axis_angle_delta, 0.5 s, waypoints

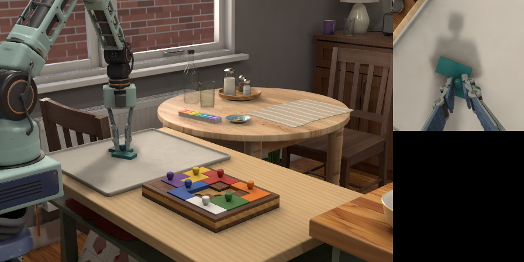R 473 238 38, -1 0 -100, 86 -51 0, 17. Base. Camera -434 -1195 578, 62 73 -29, 76 -65 -1

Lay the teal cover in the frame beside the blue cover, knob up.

position: -0.3 -5.1 3.5; rotation: 0.00 -0.01 -1.00 12.4; gripper: 1.2
base: 0.0 0.0 0.0
